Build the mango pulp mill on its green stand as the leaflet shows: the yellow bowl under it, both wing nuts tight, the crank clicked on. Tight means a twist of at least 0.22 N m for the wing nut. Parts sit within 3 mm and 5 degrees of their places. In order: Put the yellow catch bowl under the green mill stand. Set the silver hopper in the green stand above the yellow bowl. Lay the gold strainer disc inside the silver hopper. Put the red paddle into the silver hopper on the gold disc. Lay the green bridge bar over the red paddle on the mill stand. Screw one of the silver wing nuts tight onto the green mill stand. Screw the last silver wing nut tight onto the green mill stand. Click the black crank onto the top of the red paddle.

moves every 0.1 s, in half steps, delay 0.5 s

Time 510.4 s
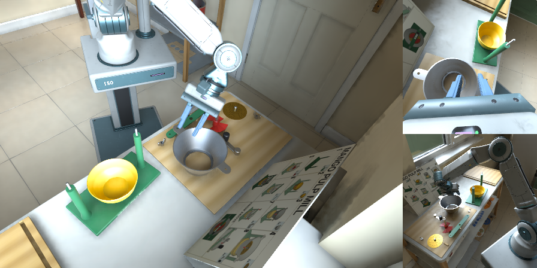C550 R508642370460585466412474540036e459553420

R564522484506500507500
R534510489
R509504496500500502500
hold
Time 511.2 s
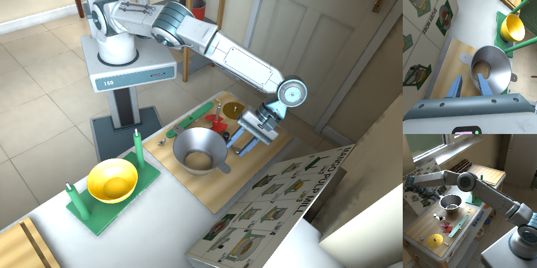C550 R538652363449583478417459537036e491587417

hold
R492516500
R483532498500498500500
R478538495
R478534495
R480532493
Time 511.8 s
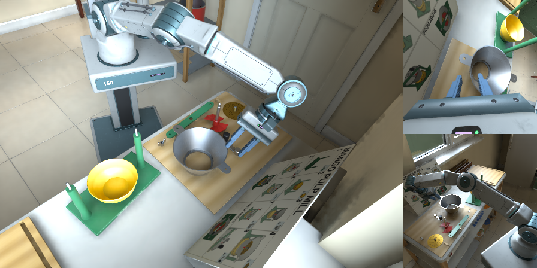C550 R538652363449583478417459537036e491587417

R482532492
R482530492
R484526494
R491514496
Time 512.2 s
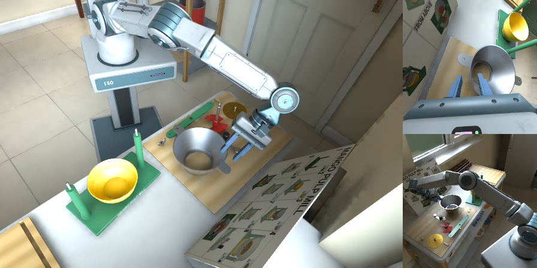C550 R534658363449583478416458536036e489587415

R496506499
hold
hold
R500498500500500500464
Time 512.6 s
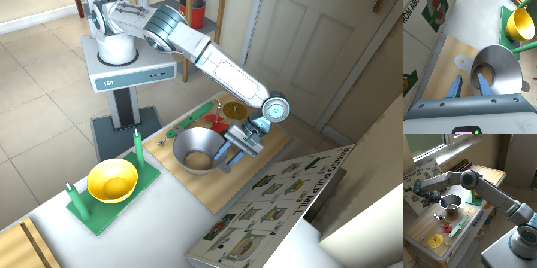C550 R530665361449583478416459536036e486587413

hold
hold
hold
hold
hold
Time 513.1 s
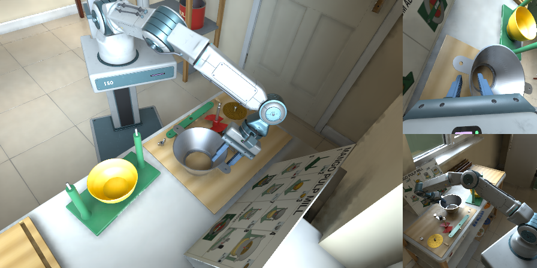C550 R529666361449583478416459536036e485588412

R496482493500498500500
R492462484500494500500
R478456464500482500500
R470464448500470500500
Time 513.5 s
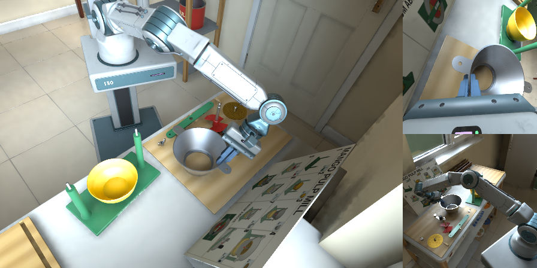C550 R529666361449583477417458536004e485588412

R465470437500464502500
R462472433500462502500
R462474433500462500500
R460472434498464500500
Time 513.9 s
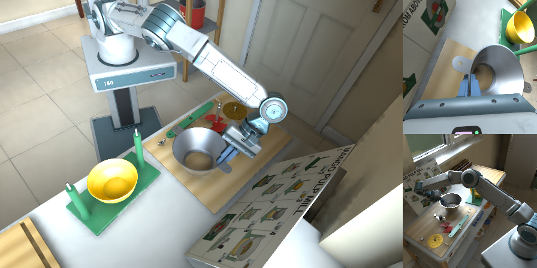C550 R528662359450583476416459534004e484585412

R459470446499464502500
R458466465500464502500
R452464492500464500500
R448462513498464500500e416432517
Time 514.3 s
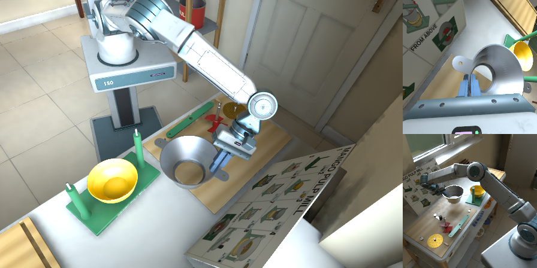C550 R520655344459583463409459508004e472576409

R445460528500462502500e414428528
R444460533500462502500
R443460535500464502500
R441462536500464502500
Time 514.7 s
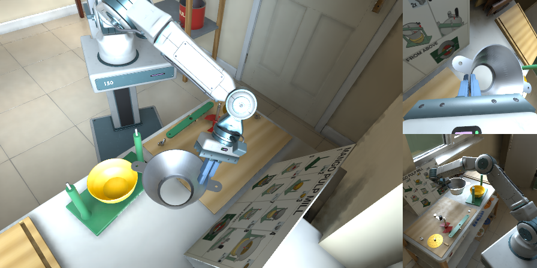C550 R513650334469583454410459486004e462570408

R443462535500464502500
R443460535500464502500
R445462535500464500500
R444466533500464500500
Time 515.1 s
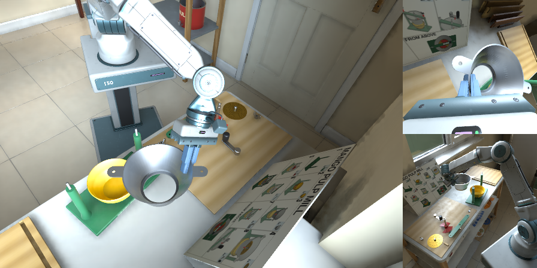C550 R500641340486583446419459458004e440551416

R443478529500464502500
R440490526499466502500
R434502523498466500500e427496537
R430512524500464500500
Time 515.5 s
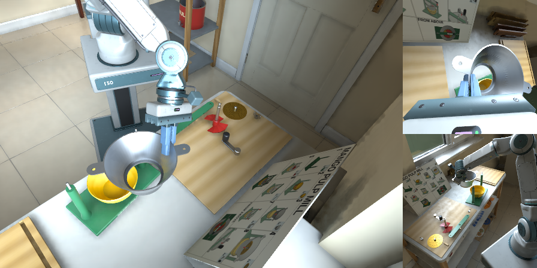C550 R488632347502583444434459437004e425539430

R429516522502464501500
R437518520500466502500
R458528515498478500500
R479534507498490500500
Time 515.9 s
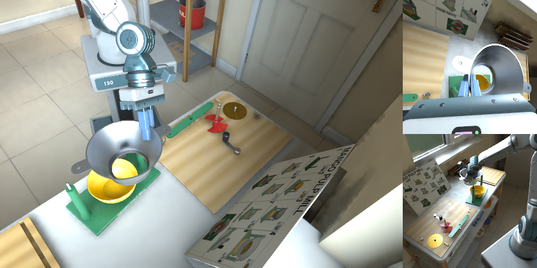C550 R475629353517583446453459422004e410535440

R495524503
R498508500500500500500
R498498500
hold
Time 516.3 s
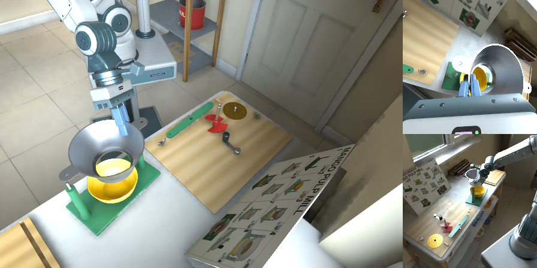C550 R461633358530583453475459412004e391541442

hold
hold
R500498500498500500500
hold
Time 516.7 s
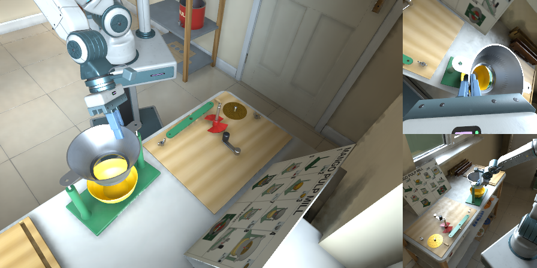C550 R459637359531583454477459412004e390542441

R500498500
hold
hold
hold
R500508498498502500500
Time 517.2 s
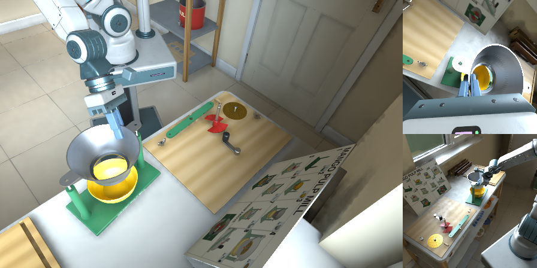C550 R459637359531583454477459412004e390542441

R498518499496504501500
R498522499
R498520500
R498518500
R500518500
R500518502
R500518502
